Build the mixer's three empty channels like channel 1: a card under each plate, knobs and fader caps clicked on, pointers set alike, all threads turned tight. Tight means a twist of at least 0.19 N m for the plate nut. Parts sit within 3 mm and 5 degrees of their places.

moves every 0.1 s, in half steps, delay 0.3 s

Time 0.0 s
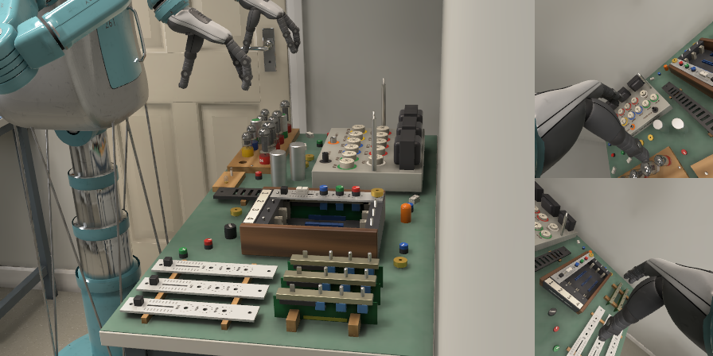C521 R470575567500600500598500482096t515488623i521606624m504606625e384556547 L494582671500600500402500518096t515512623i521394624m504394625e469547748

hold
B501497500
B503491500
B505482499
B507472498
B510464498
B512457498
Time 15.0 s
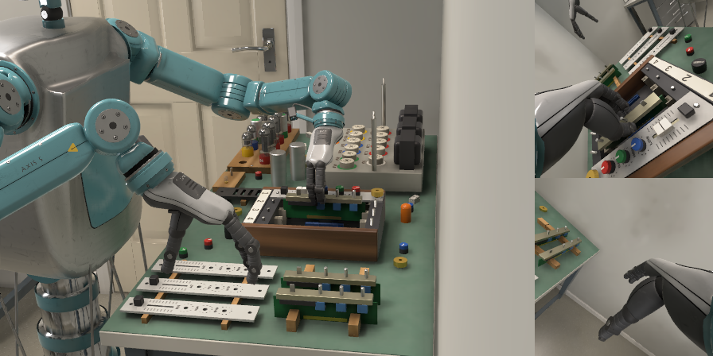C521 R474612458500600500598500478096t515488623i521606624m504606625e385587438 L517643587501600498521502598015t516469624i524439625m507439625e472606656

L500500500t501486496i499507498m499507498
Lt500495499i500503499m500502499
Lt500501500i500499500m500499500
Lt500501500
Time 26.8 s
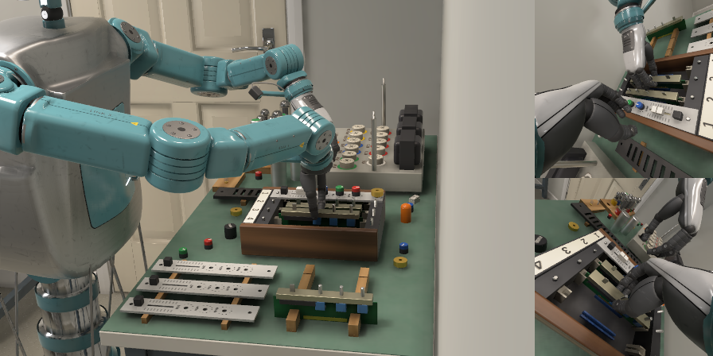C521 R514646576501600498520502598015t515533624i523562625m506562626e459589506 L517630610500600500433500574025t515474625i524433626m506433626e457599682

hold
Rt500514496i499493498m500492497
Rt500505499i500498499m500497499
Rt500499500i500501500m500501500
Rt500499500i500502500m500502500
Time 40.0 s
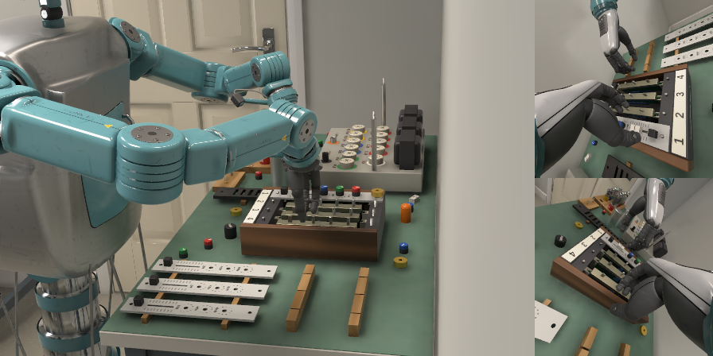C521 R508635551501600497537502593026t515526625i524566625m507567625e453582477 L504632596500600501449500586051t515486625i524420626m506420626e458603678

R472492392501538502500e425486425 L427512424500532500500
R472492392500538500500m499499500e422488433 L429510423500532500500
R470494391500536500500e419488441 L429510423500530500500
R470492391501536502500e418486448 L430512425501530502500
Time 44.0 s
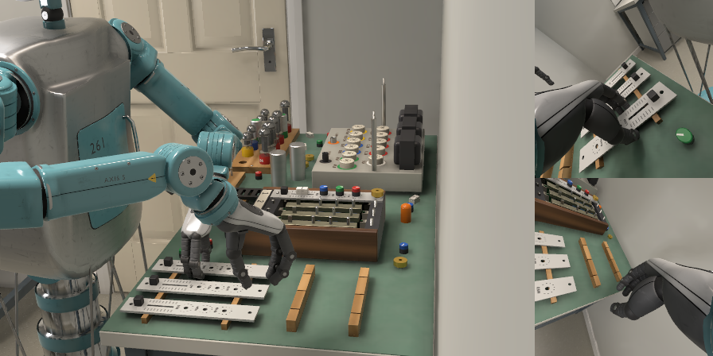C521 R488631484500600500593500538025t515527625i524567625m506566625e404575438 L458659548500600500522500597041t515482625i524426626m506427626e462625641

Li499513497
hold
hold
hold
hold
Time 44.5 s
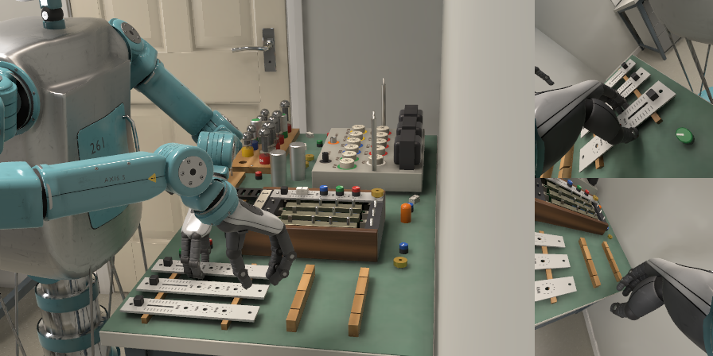C521 R488631484500600500593500538025t515527625i524567625m506566625e404575438 L458659548500600500522500597037t515479624i524426625m506426625e462625641

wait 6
L500480500
L501458502
L503434501
L506418504
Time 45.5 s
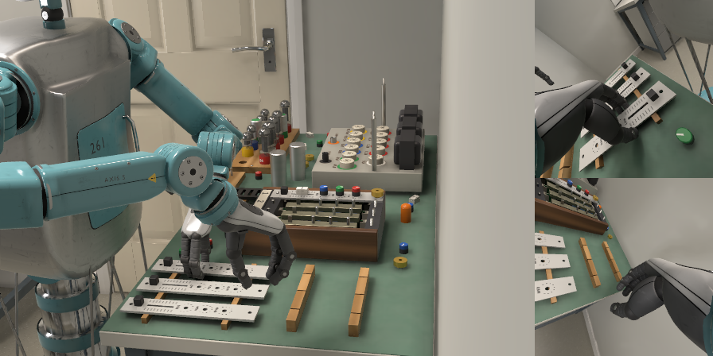C521 R488631484500600500593500538025t515527625i524567625m506566625e404575438 L458659548500600500522500597037t515478624i524427625m507426625e462625641

L518410512
L532418526
L554448542
L574480553
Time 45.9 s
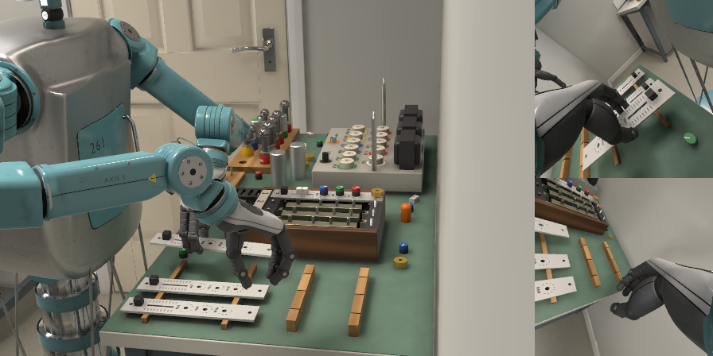C521 R488631484500600500593500538025t515527625i524567625m506566625e404575438 L459644549500600500522500597037t515478624i524427625m507426625e467621639

L584498560
L585502562
L582502561
L582502561
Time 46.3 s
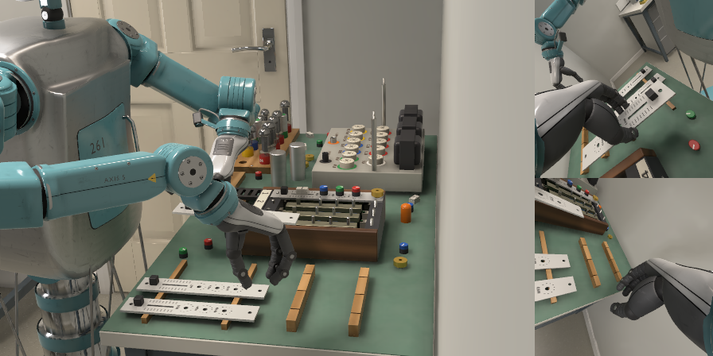C521 R488631484500600500593500538025t515527625i524567625m506566625e404575438 L472634558500600500522500597037t515478624i524427625m507426625e472613645

L582502561
L582502561
L580502557
L577502555
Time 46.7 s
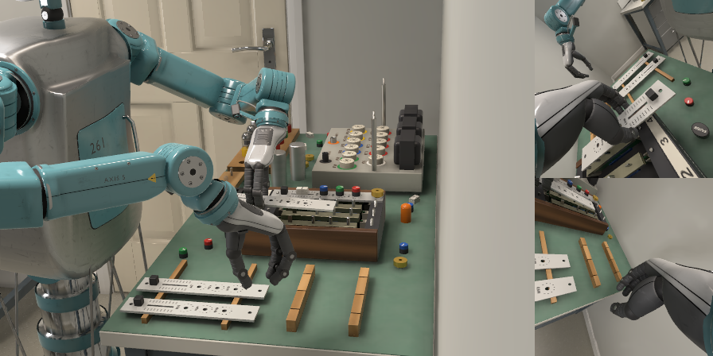C521 R488631484500600500593500538025t515527625i524567625m506566625e404575438 L490635571500600500523500597037t515478624i524427625m507426625e471608656

L566506548
L551512539
L532520524
L515524511
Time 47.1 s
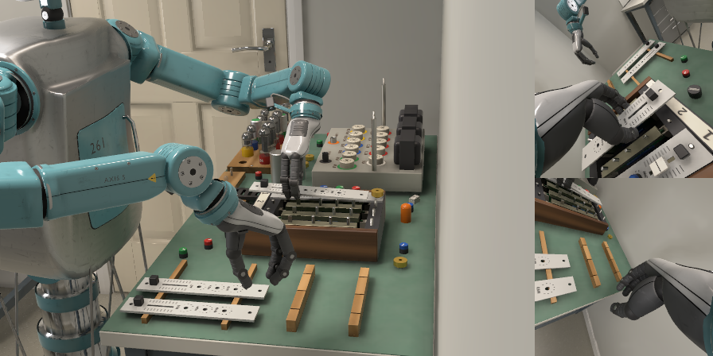C521 R488631484500600500593500538025t515527625i524567625m506566625e404575438 L506636583499600500523500597037t515478624i524427625m507426625e472605659

L503518503
hold
hold
hold
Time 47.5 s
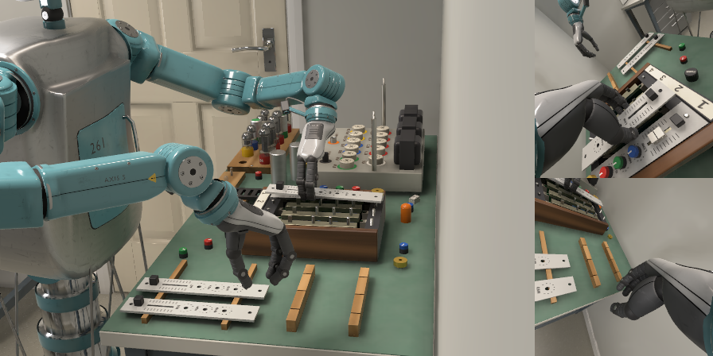C521 R488631484500600500593500538025t515527625i524567625m506566625e404575438 L512640588499600500522500597037t515478624i524427625m507426625e472604660

L498498501498498494500
L497500503496498491500
L497502503497498493500
L500506500t503476494m499511497
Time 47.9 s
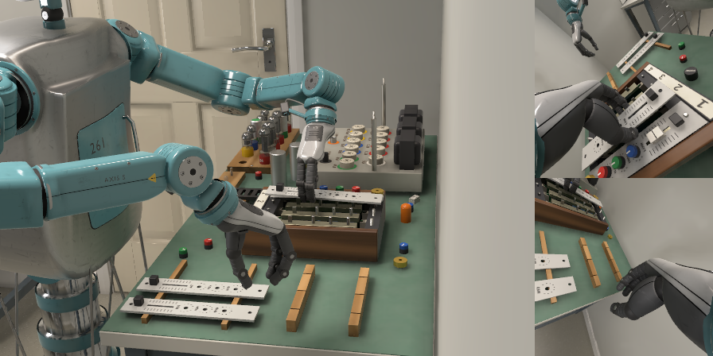C521 R488631484500600500593500538025t515527625i524567625m506566625e404575438 L512640588500600500522500597037t515478624i524427625m507426625e472604660

L502506499
L499506498
L498506501
L500508500
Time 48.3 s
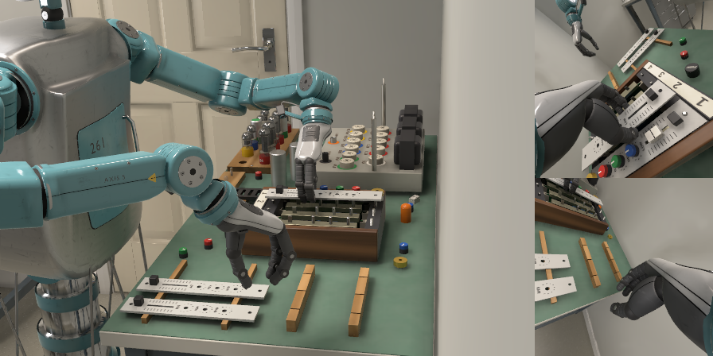C521 R488631484500600500593500538025t515527625i524567625m506566625e404575438 L512641588504600498521501598037t515479624i524427625m506426625e470605662

L500508500
hold
L500502500
hold
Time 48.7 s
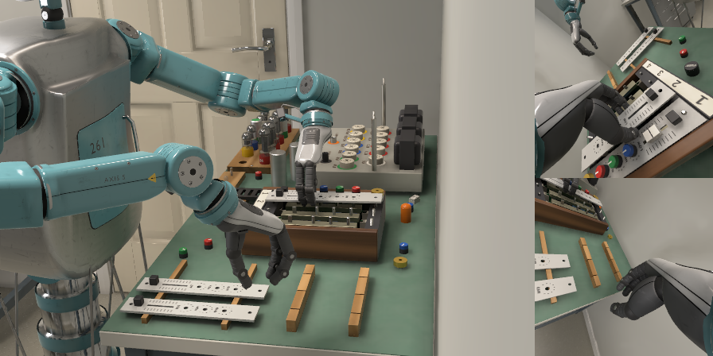C521 R488631484500600500593500538025t515527625i524567625m506566625e404575438 L512642588504600498521501598037t515479624i524427625m506426625e470606662

hold
L500500500500502500500
L497500499500504500500
hold
L500500500
hold
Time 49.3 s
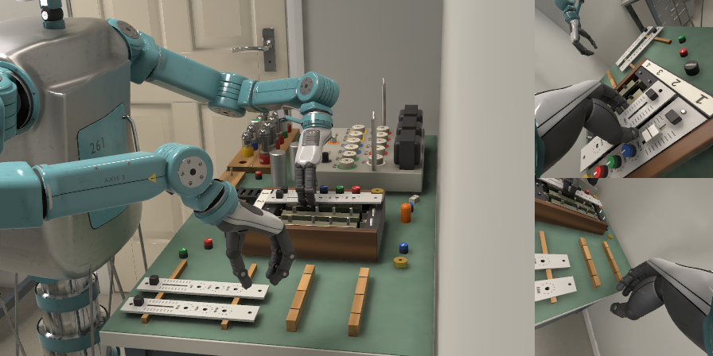C521 R488631484500600500593500538025t515527625i524567625m506566625e404575438 L512643588504600498522501598037t515479624i524427625m506426625e470606662

hold
hold
Lt501482496i499510499m500508498
Lt500494499i500503499m500503499
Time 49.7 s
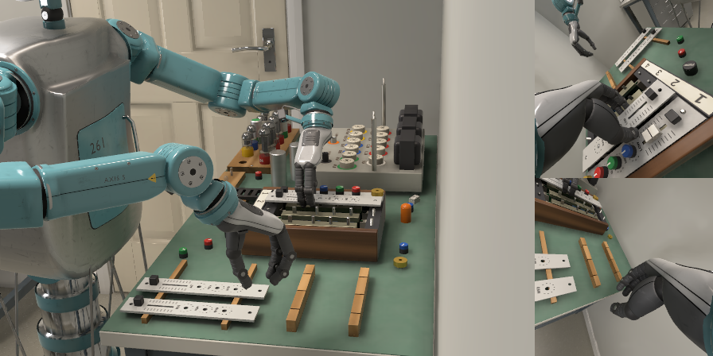C521 R488631484500600500593500538025t515527625i524567625m506566625e404575438 L512643588504600498523501597037t516479624i524427625m506426625e470606661

Lt500501500i500499500m500499500
Lt500501500i500499500m500499500
Lt500502500i500498500m500498500
Lt500502500i500498500m500498500
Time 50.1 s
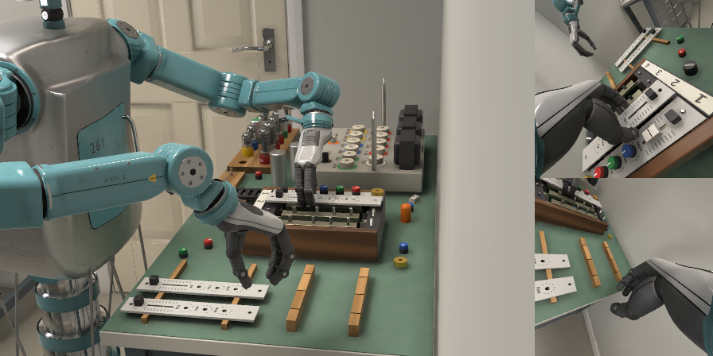C521 R488631484500600500593500538025t515527625i524567625m506566625e404575438 L512643588504600498523501597038t515479624i524426626m506426625e470606661

Li500499500m500499500
hold
Li500501500m500501500
hold
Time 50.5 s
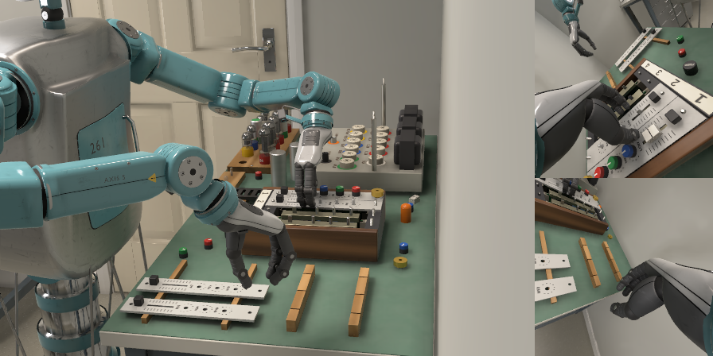C521 R488631484500600500593500538025t515527625i524567625m506566625e404575438 L512643588504600498523501597043t515481624i524423625m506423625e470606661

hold
L497482497t500506500i500496500m500496500
L490464491t500507500
L470462469t500504500
L449472445501500502500
L433486433i499499500
L428496426501498502500
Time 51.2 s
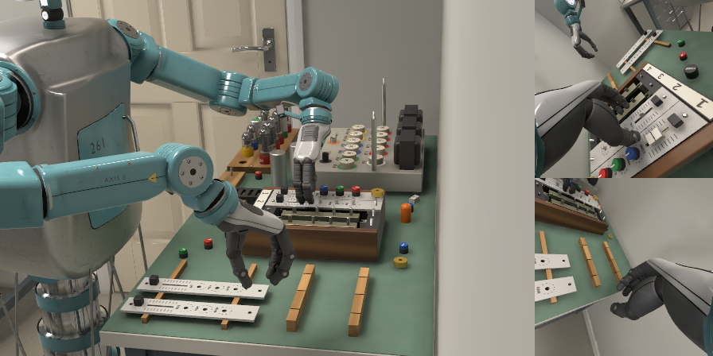C521 R488631484500600500593500538025t515527625i524567625m506566625e404575438 L511639587504600498523501597050t515486625i524421625m506421625e470605662

L425504425
L425506425501500502500
L425506425
L425506425499500503500
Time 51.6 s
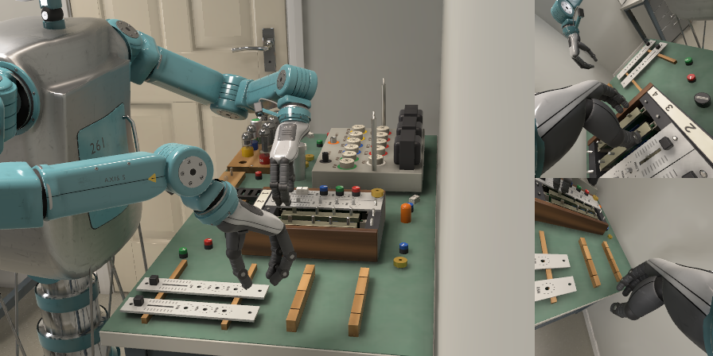C521 R488631484500600500593500538025t515527625i524567625m506566625e404575438 L498636574504600499522500597052t515487624i524420625m506420625e472607657

L425506425499500503500
L425508425
L426508427501500502500
L426512427
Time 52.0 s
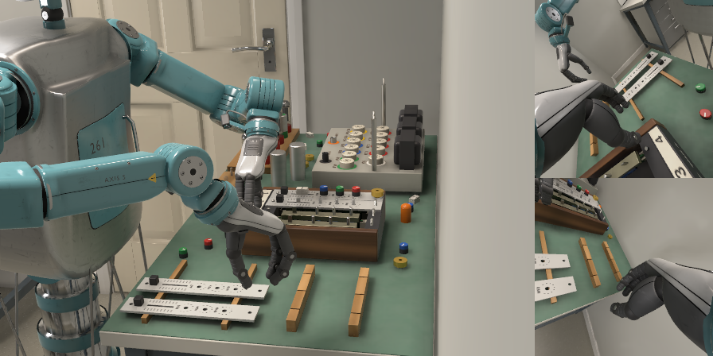C521 R488631484500600500593500538025t515527625i524567625m506566625e404575438 L482637558502600500522500598052t515487624i523420625m506420625e472612646

L429520430
L434530436499500503500
L450542452
L466548466
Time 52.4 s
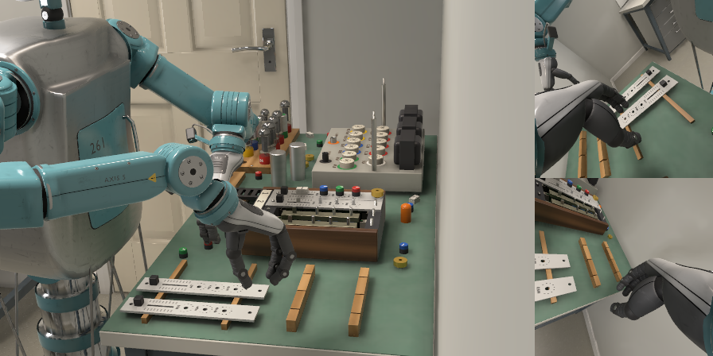C521 R488630484500600500593500538025t515527625i524567625m506566625e404575438 L466639542501600500522499598052t515487624i523420625m506420625e472616632

L484544483
L493536494
L500522500
hold
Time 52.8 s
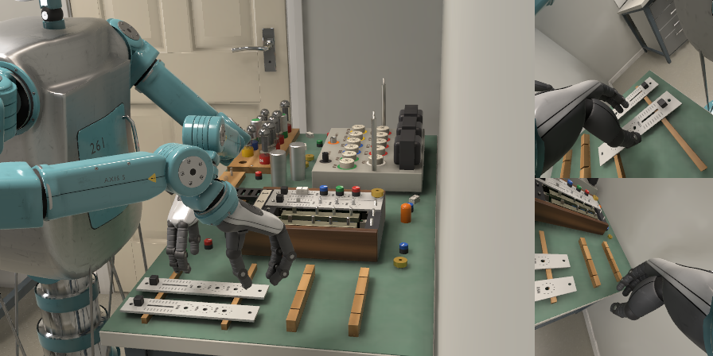C521 R488631484500600500593500538025t515527625i524567625m506566625e404575438 L454647532500600500522500598052t515487624i523420625m506420625e467621622

L500500500
hold
hold
hold
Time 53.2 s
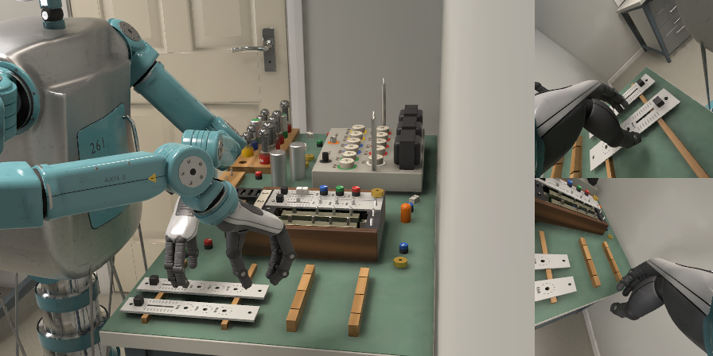C521 R488631484500600500593500538025t515527625i524567625m506566625e404575438 L454652531500600500522500598052t515487625i523420625m506420625e465623623

L500508500
L502518499
L503526501
L501526502
L500520500
L500516500
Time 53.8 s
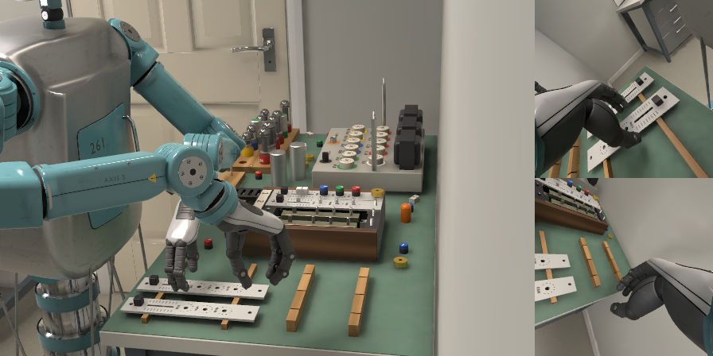C521 R488631484500600500593500538025t515527625i524567625m506566625e404575438 L454655531500600500522500598052t515487624i523420625m506420625e464624623

L500510500
hold
hold
Lt500497500i500503500m500503500
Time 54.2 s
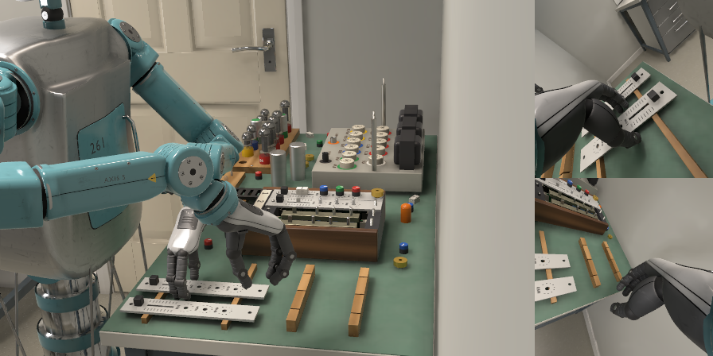C521 R488631484500600500593500538025t515527625i524567625m506566625e404575438 L454659531500600500522500598052t515487624i523420625m506420625e463625624

Lt500495500i500505500m500505500
Lt500495500m500505500
Lt500495500i500505500m500505500
Lt500496500i500505500m500505500
Lt500496500i500505500m500502500
Li500501499m500502499
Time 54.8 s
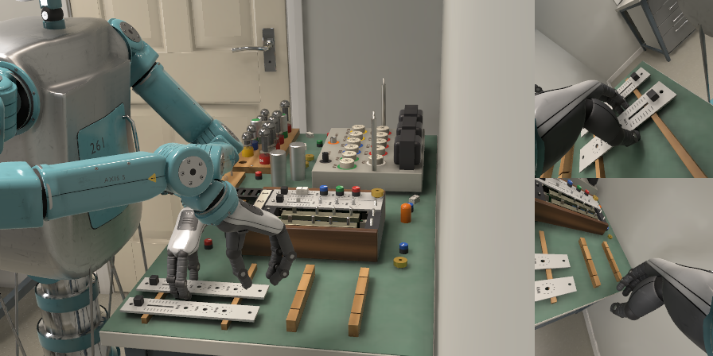C521 R488631484500600500593500538025t515527625i524567625m506566625e404575438 L454659531500600500522500598044t515483625i523424625m506424625e463625624

Lt501487498i500505499m500505498
Lt501478495i499509498m500510497
Lt502476494i499511498m500511497
Lt502476494i499513498m499513497
hold
Lm499513496
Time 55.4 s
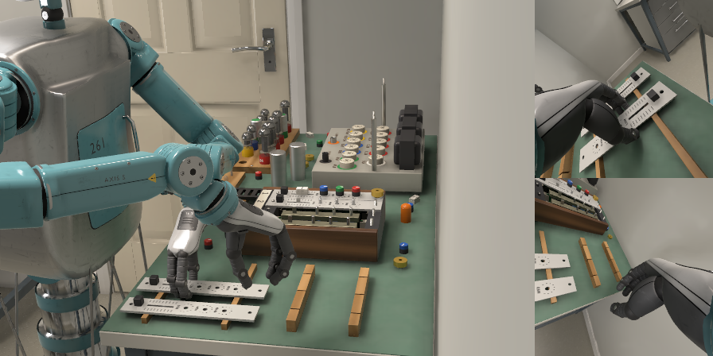C521 R488631484500600500593500538025t515527625i524567625m506566625e404575438 L454659531500600500522500598038t515480624i524427625m507427625e463625624

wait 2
L500482500
L501458502
L505434502
L512420508
L530426526
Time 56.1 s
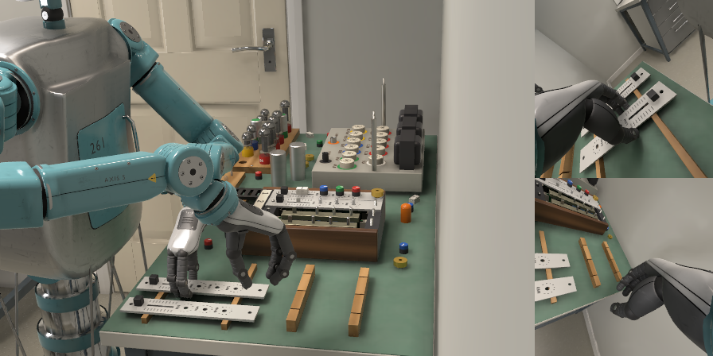C521 R488631484500600500593500538025t515527625i524567625m506566625e404575438 L454658531500600500522500598037t516480625i524428626m506428625e463625624

L552444546
L568468558
L576484563
L579494565
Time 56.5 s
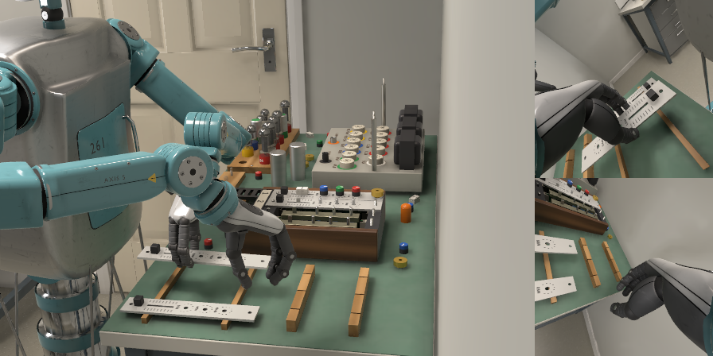C521 R488631484500600500593500538025t515527625i524567625m506566625e404575438 L457643533500600500522500598037t516480625i524428626m506428625e469619624

L580496566
L580496566
L580494566
L580494566
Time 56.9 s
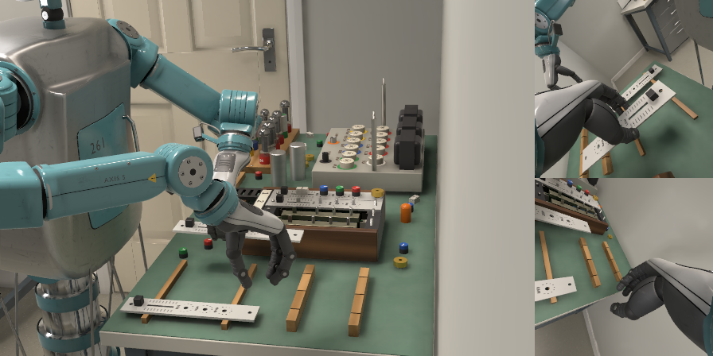C521 R488631484500600500593500538025t515527625i524567625m506566625e404575438 L473638546500600500522500598037t516480625i524428626m506428625e473615636

L578494567
L575496566
L573496561
L563500552
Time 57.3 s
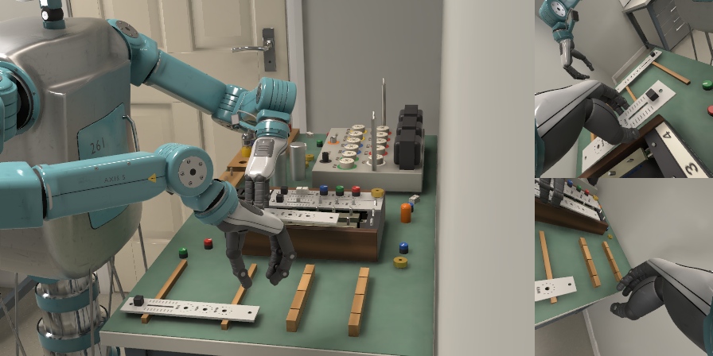C521 R488631484500600500593500538025t515527625i524567625m506566625e404575438 L490637561500600499522501598037t516480625i524428626m506428625e474610647

L550506542
L531518528
L516524513
hold
